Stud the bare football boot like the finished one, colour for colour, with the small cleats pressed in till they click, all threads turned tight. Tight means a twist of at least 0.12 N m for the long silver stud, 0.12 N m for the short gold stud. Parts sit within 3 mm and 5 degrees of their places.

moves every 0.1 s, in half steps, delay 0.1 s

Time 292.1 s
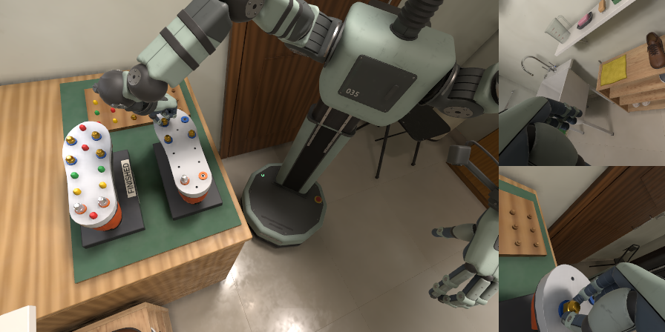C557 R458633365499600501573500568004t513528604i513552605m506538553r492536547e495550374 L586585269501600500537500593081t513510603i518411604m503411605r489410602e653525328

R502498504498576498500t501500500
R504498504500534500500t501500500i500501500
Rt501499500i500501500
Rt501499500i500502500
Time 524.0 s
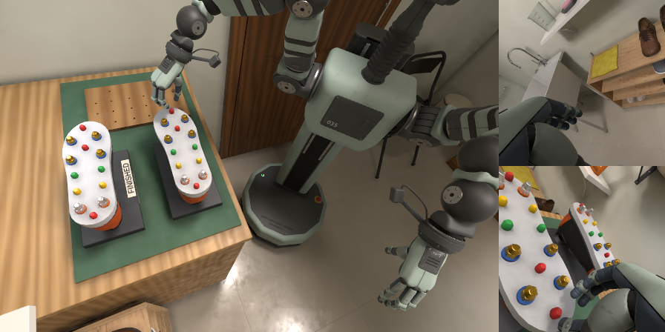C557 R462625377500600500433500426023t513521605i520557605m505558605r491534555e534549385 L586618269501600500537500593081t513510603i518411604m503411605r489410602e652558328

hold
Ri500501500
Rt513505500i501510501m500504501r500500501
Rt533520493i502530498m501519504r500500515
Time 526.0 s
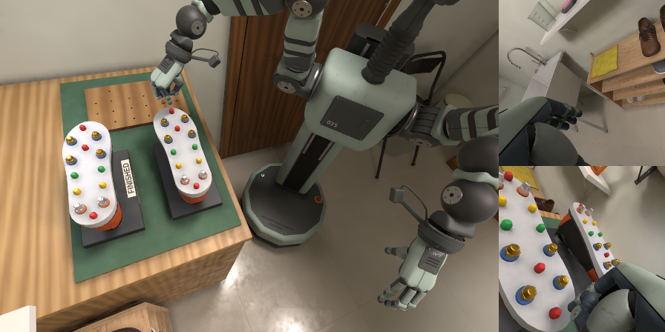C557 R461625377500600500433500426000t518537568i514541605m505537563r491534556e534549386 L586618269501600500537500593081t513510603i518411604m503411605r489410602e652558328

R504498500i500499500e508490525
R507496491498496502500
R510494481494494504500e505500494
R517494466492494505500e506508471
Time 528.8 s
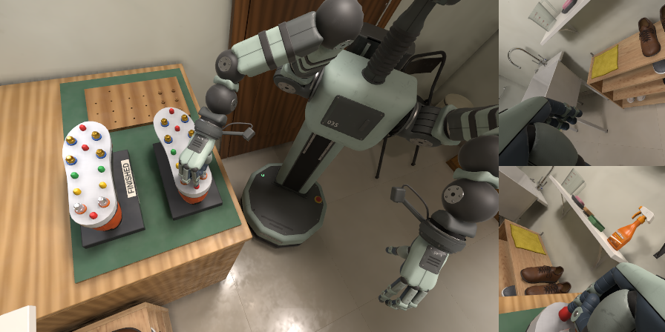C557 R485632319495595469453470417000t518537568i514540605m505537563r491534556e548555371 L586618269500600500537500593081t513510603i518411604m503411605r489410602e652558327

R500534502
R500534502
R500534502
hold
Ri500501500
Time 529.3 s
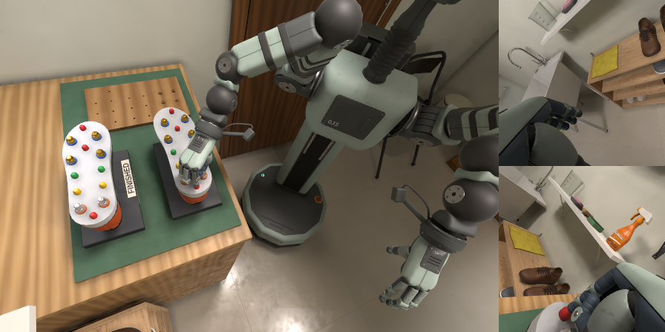C557 R485632319494594468453469417000t518537568i514540605m505537563r491534556e547555371 L587618269500600500537500593081t513510603i518411604m503411605r489410602e652558327

R500536502
R500540502
R500544502
hold
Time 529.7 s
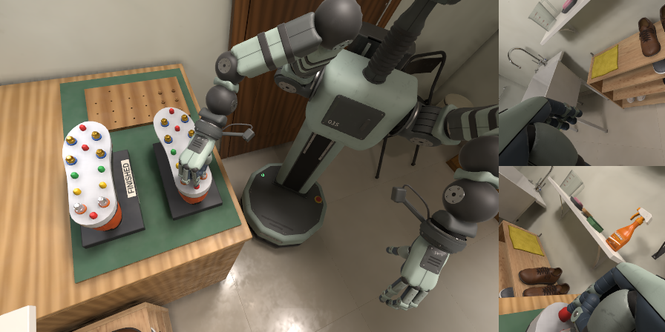C557 R485632319494594467454468417000t518537568i515539604m505537563r491534556e547555370 L587618269500600500537500593081t513510603i518411604m503411605r489410602e652558327

R502540504
R500528502
R500512502i499503501
R500498502
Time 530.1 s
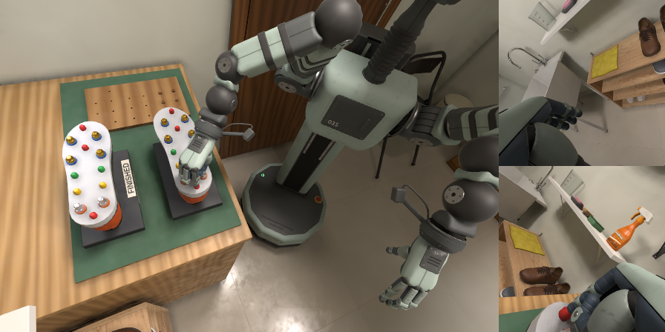C557 R485632319495595469453470417000t518537568i515539604m505537563r491534556e548555371 L586618269500600500537500593081t513510603i518411604m503411605r489410602e652558327

R500484504
R500474504i500502501
R501472508
R491476517i500499500
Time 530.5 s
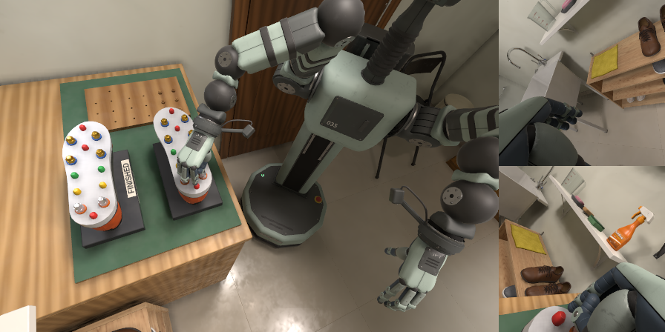C557 R485627320496595470453471416000t518537568i514541605m505537563r491534556e550553374 L586618269501600500537500593081t513510603i518411604m503411605r489410602e653558328

R478482528
R459490544
R450498552
R456506548
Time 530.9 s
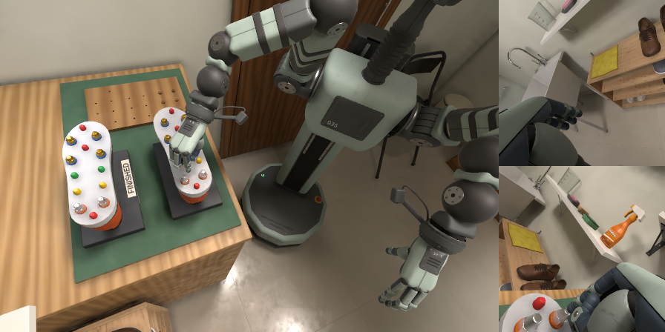C557 R477625328495595470453471417000t518537568i514540605m505537563r491534556e542551379 L586618269501600500537500593081t513510603i518411604m503411605r489410602e653558328

R469512535
R486516519e474506496
R499516506e485508489
R502510502e493506493
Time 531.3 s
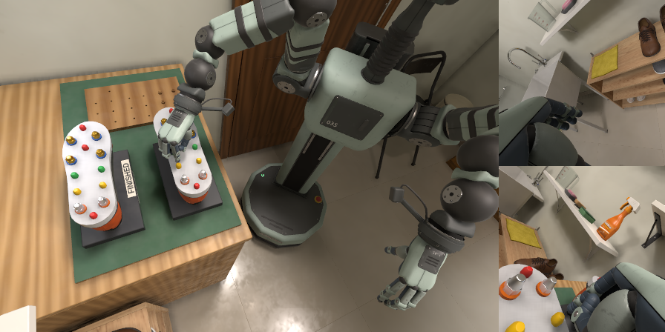C557 R473629332496595470453471417000t518537568i514540605m505537563r491534556e536551380 L586618269501600500537500593081t513510603i518411604m503411605r489410602e653558328

hold
hold
hold
R500504502
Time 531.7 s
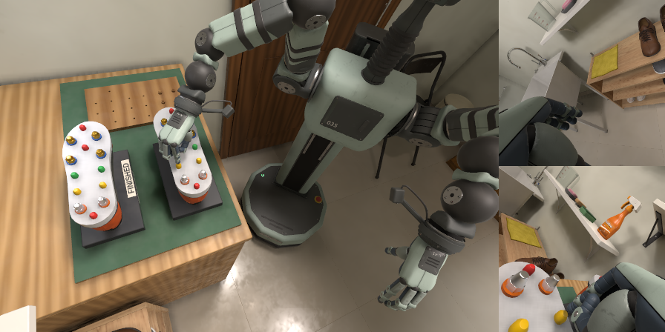C557 R473629332495595470453471417000t518537568i514540605m505537563r491534556e535551380 L586618269501600500537500593081t513510603i518411604m503411605r489410602e653558328

R500512500
R500516500
R500516502
R502518502
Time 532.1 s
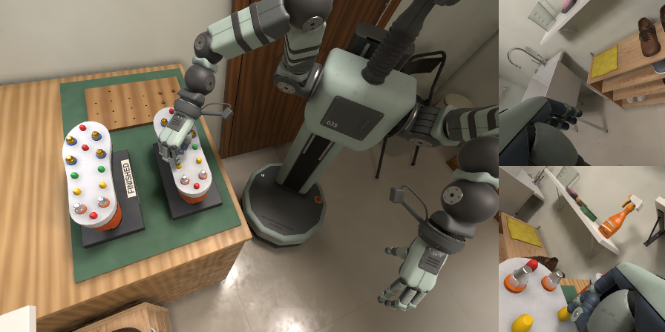C557 R472631332495595470453471417000t518537568i515540604m505537563r491534556e534552379 L586618269501600500537500593081t513510603i518411604m503411605r489410602e652558328

R502526502
R502532502
R500534502502500498500
R500536502
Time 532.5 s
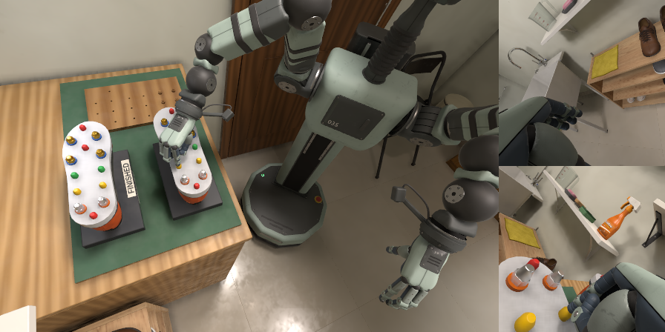C557 R473632332494594468453469417000t518537568i514540605m505537563r491534556e532553379 L587617269500600500537500593081t513510603i518411604m503411605r489410602e652558327

hold
hold
R500540502
R500544502
hold
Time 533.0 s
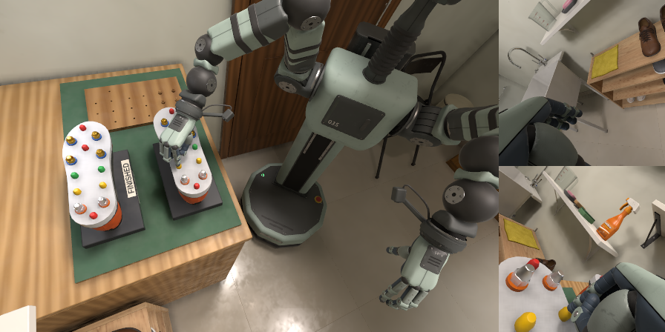C557 R473632332493594467454468417000t518537568i514540605m505537563r491534556e532553379 L587618269500600500537500593081t513510603i518411604m503411605r489410602e652558327

R500542502
R500528500
R500512500
R500498500
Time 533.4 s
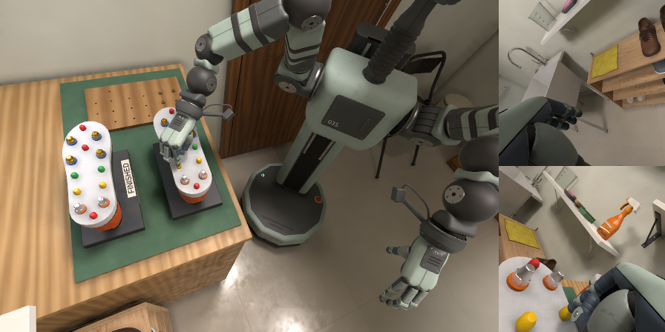C557 R473632332495595469453470417000t518537568i515540604m505537563r491534556e533552379 L586618269501600500537500593081t513510603i518411604m503411605r489410602e652558327

R500484502
R504472506
R511468507
R527474514
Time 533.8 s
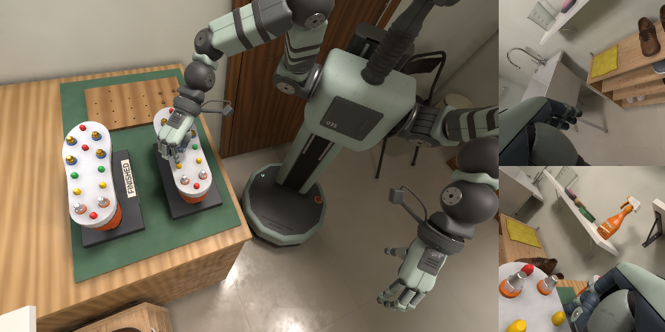C557 R473627332495595470453471417000t518537568i515540604m505537563r491534556e537551381 L586618269501600500537500593081t513510603i518411604m503411605r489410602e653558328

R544484518
R550498522
R548508522e534498499
R531516515
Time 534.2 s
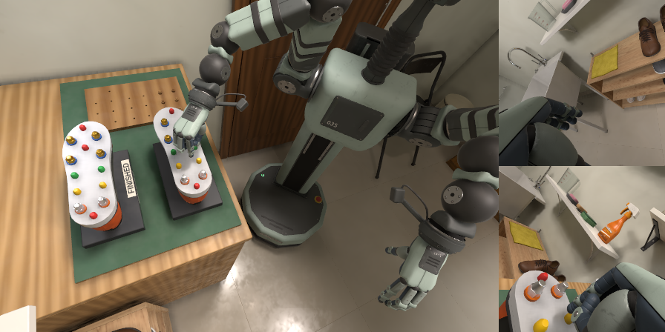C557 R484627337495595469453471417000t518537568i515540604m505537563r491534556e545549383 L586618269501600500537500593081t513510603i518411604m503411605r489410602e653558328

R515520507
R504514502
hold
hold
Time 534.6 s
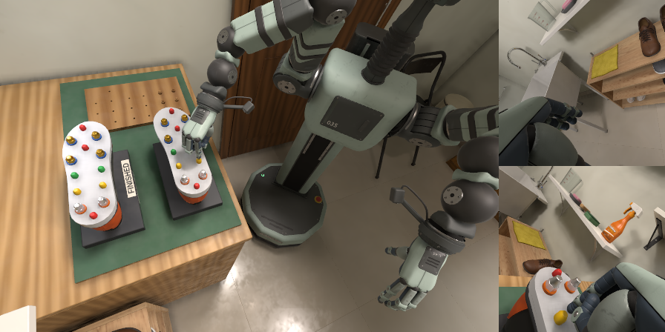C557 R485629337495595470453471417000t518537568i515540604m505537563r491534556e545549382 L586618269501600500537500593081t513510603i518411604m503411605r489410602e652558328

hold
R502504504
R500512504
R500516502
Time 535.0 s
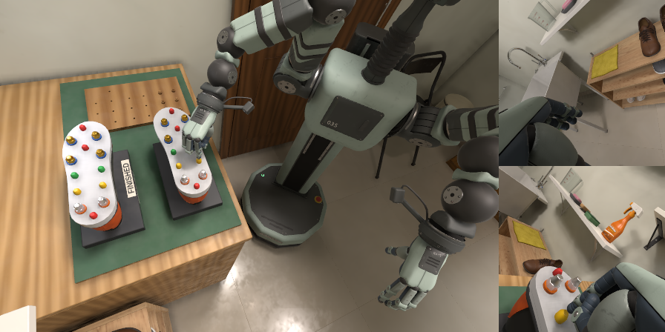C557 R485630337495595470453471417000t518537568i515540604m505537563r491534556e544549382 L586618269501600500537500593081t513510603i518411604m503411605r489410602e652558328

R500516502
R502520502
R502526502
R502530502
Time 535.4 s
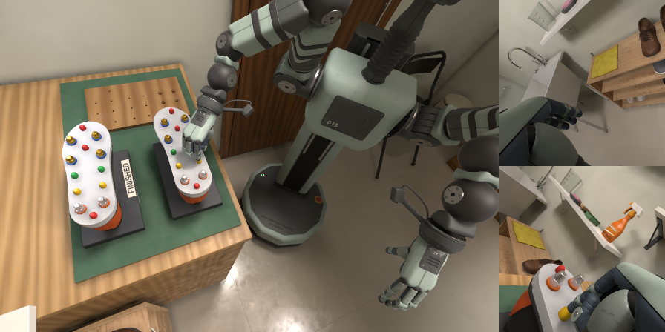C557 R485632337494595468453469417000t518537568i514540605m505537563r491534556e542550382 L586617269500600500537500593081t513510603i518411604m503411605r489410602e652558328

R500534502
R500536502
hold
hold
hold
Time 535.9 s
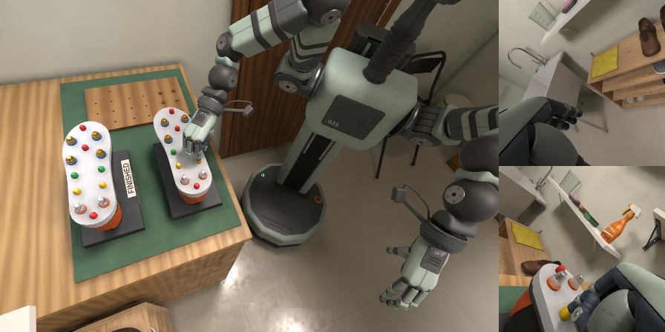C557 R485632337494594467453468418000t518537568i514540605m505537563r491534556e541550381 L587618269500600500537500593081t513510603i518411604m503411605r489410602e652558327

R500540502
R500544502
hold
R500542502
R500528500
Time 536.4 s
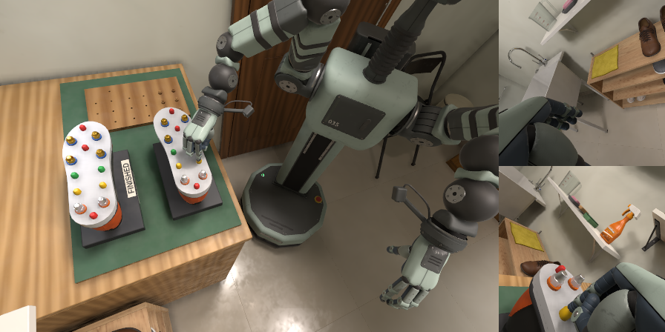C557 R485632338494594467453468418000t518537568i514541605m505537563r491534556e541550381 L587618269500600500537500593081t513510603i518411604m503411605r489410602e652558327

R500512500
R500498500
R500484502
R500476504
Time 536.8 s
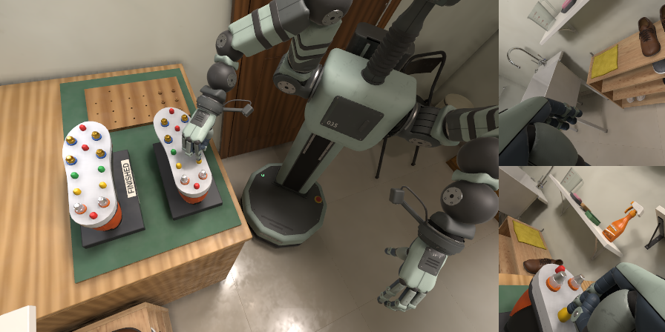C557 R484630337495595470453471417000t518537568i515540604m505537563r491534556e544549382 L586618269501600500537499593081t513510603i518411604m503411605r489410602e652558327

R499472506
R487476509
R471482512e478500502
R447490516e457508488
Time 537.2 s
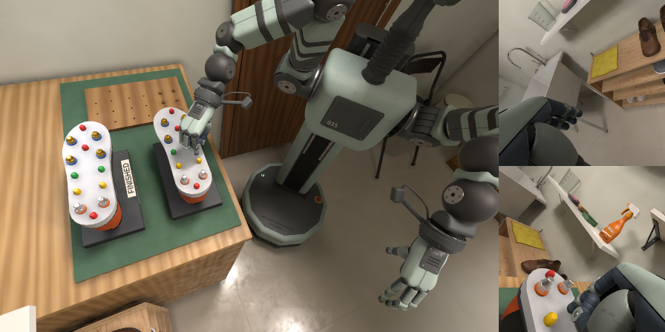C557 R481625339495595469453471417000t518537568i515540604m505537563r491534556e544548384 L586617269500600500537500593081t513510603i518411604m503411605r489410602e653558328

R433498520e439512489
R441508519e440512499
R459512515e452510502
R481514510
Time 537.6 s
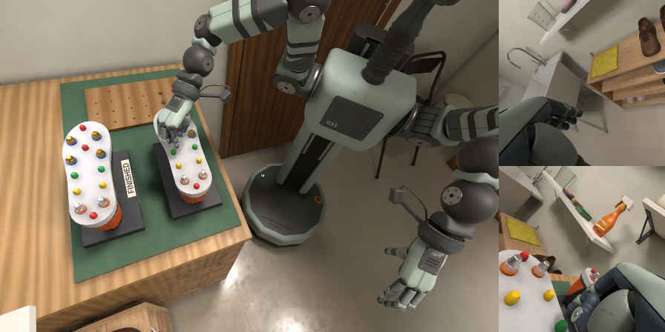C557 R469627342496595470453471417000t518537568i515540604m505537563r491534556e532550384 L586618269501600500537500593081t513510603i518411604m503411605r489410602e653558328

R496514504
R502510500
hold
hold
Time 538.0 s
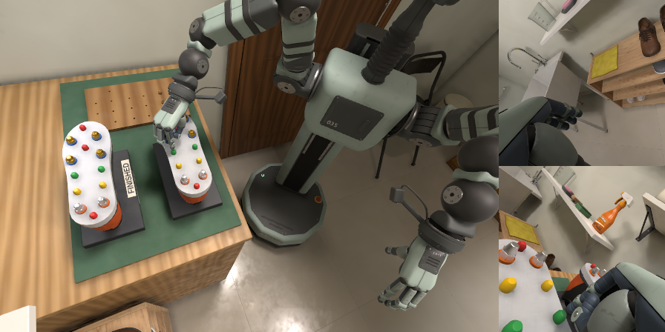C557 R468629342495595470453471417000t518537568i515540604m505537563r491534556e529551384 L586618269501600500537500593081t513510603i518411604m503411605r489410602e653558328

hold
R502504504
R504512502
R502516502
R502516502
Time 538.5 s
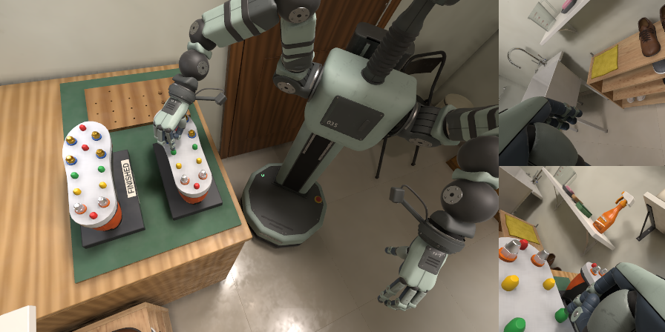C557 R468631342495595470453471417000t518537568i515540604m505537563r491534556e528552383 L586618269501600500537500593081t513510603i518411604m503411605r489410602e653558328

R502520502
R502526502
R500530502
R500534502
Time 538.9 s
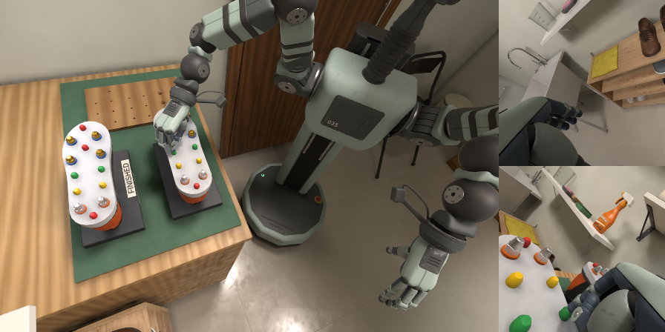C557 R468632342494595468453469417000t518537568i514541605m505537563r491534556e527552383 L586617269500600500537500593081t513510603i518411604m503411605r489410602e652558327

hold
R500534500i500499500
hold
hold
R500540502
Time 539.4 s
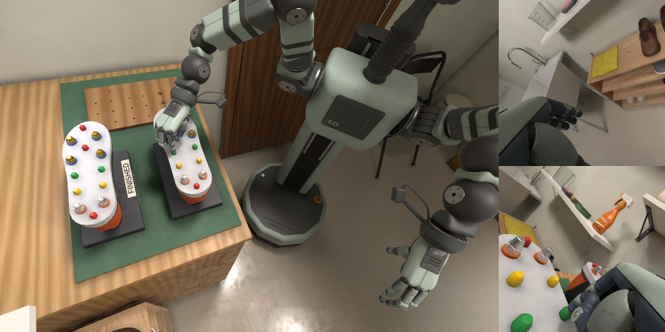C557 R468632342493594468453468417000t518537568i514541605m505537563r491534556e527552383 L587618269500600500537500593081t513510603i518411604m503411605r489410602e652558327

R500544502i500498499
hold
R498542500
R498528500i501496499
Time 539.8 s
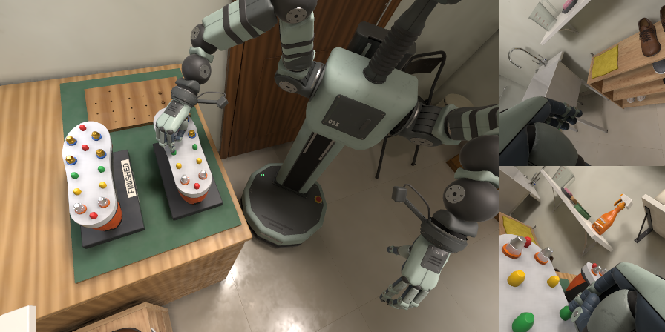C557 R468632342493594467454468418000t518537568i514542605m505537563r491534556e526553383 L587617269500600500537500593081t513510603i518411604m503411605r489410602e652558327

R498512500
R498498500
R502484502i500497499
R506472505
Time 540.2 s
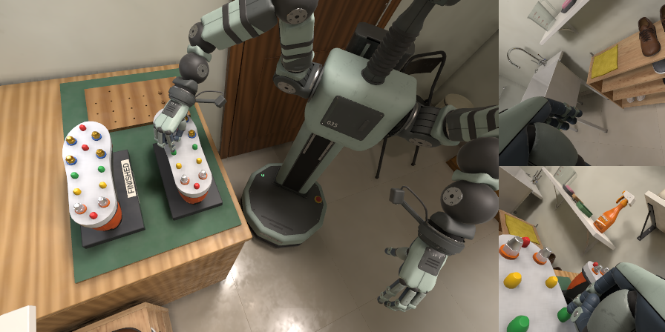C557 R468630342495595470453471417000t518537568i515539604m505537563r491534556e529552384 L585618269501600500537499593081t513510603i518411604m503411605r489410602e652558327

R511466509i499500500e522492500
R527474514i500501500e531498483
R546486518i500502501e541498483
R554496522e542494495
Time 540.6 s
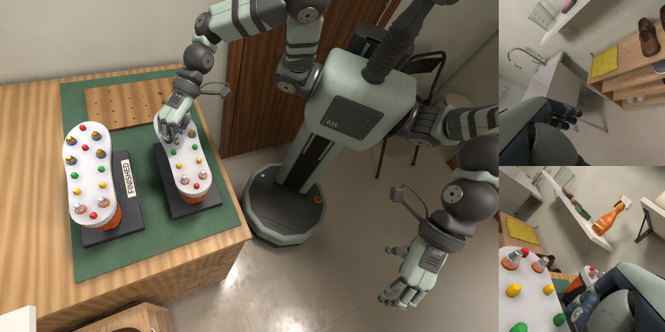C557 R475625345495595470453471417000t518537568i515539604m505537563r491534556e536550382 L586618269501600500537500593081t513510603i518411604m503411605r489410602e653558328

R552506522i500501500
R533516515i500501500
R515520509
R504514504i500501501
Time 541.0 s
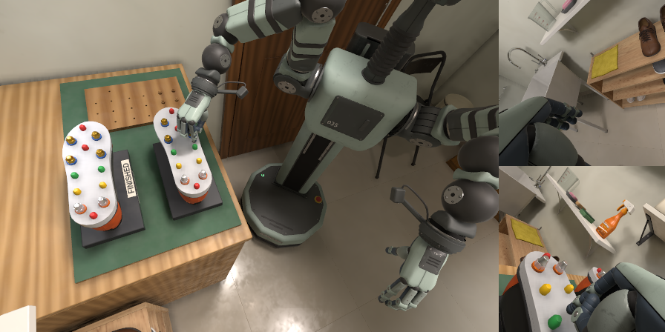C557 R481628348495595469453471417000t518537568i515538604m505537563r491534556e540549383 L586617269501600500537500593081t513510603i518411604m503411605r489410602e653558328

hold
hold
R502500502i499502501
hold
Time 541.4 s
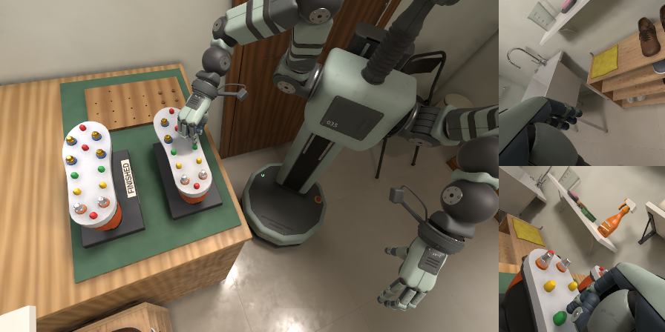C557 R481629347495595470453471417000t518537568i515540604m505537563r491534556e539549383 L586618269501600500537500593081t513510603i518411604m503411605r489410602e652558328

R502506502
R502512504
R500516502
R500516502
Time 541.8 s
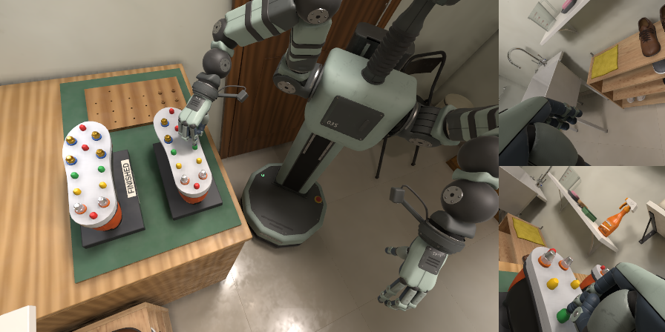C557 R481631348495595469453471417000t518537568i515540604m505537563r491534556e538550382 L586618269501600500537500593081t513510603i518411604m503411605r489410602e652558328

R502518502
R502526502
R500532502502500498500
R500536502
